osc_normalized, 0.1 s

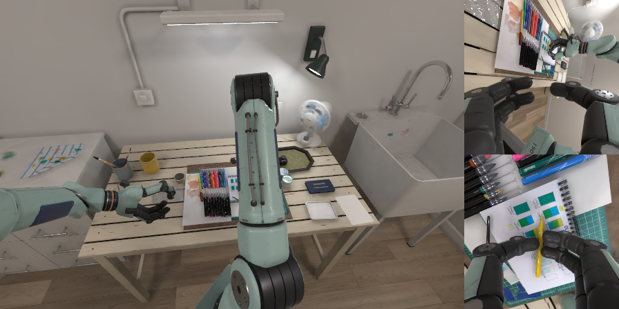R 385 -633 30, 5 1 -100, 34 -94 0, 2, tips 0 -15 159, 15 10 160, -15 10 160. L 465 -273 215, -32 -75 -58, -23 -53 82, 28, tips 0 26 158, 15 -25 160, -15 -24 160. Camera 22 -65 838, 46 -58 -67, -78 -62 0

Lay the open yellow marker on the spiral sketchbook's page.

[0.000, 0.000, 0.000, 0.000, 0.000, 0.000, 1.00, 0.000, -0.025, 0.018, 0.000, 0.018, 0.009, 0.000, 0.024, 0.017, 0.000, 0.000, 0.000, 0.000, 0.000, 0.000, 0.64, 0.000, 0.000, 0.000, 0.000, 0.000, 0.000, 0.000, 0.000, 0.000]
